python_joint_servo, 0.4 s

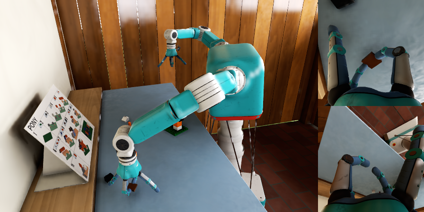R joints 81 88 -59 119 105 -95 -55, 396 -345 200, 1 0 -100, -29 96 -1, 11, tips 0 -13 111, 96 0 108, 0 12 111, -92 0 112. L joints 88 98 -116 84 -67 57 -101, 389 628 28, 1 0 -100, -7 -100 0, 27, tips 0 20 110, 86 0 117, 0 -20 110, -98 0 106. Torso joints 305. Base. Camera 126 1216 651, 21 -88 -43, -98 -21 -5
right.servo_j([1.413, 1.535, -1.022, 2.086, 1.840, -1.650, -0.959])
right.gripper.move(0.011)
right.move_thumb(0.000, -0.013, 0.111)
right.move_index(0.096, 0.000, 0.108)
right.move_middle(0.000, 0.012, 0.111)
right.move_ring(-0.092, 0.000, 0.112)
left.servo_j([1.538, 1.717, -2.018, 1.471, -1.173, 0.999, -1.756])
left.gripper.move(0.027)
left.move_thumb(0.000, 0.020, 0.110)
left.move_index(0.086, 0.000, 0.117)
left.move_middle(0.000, -0.020, 0.110)
left.move_ring(-0.098, 0.000, 0.106)
torso.move(0.305)
base.move(0.000, 0.000, 0.000)

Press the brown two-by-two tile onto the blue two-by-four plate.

right.servo_j([1.411, 1.534, -1.023, 2.085, 1.838, -1.648, -0.959])
right.gripper.move(0.012)
right.move_middle(0.000, 0.013, 0.111)
right.move_ring(-0.095, 0.000, 0.109)
left.servo_j([1.725, 1.803, -2.061, 1.858, -1.383, 1.054, -1.485])
left.gripper.move(0.012)
left.move_thumb(0.000, 0.007, 0.101)
left.move_index(0.089, 0.000, 0.114)
left.move_middle(0.000, 0.001, 0.095)
left.move_ring(-0.097, 0.000, 0.107)
base.move(0.000, 0.000, 0.001)
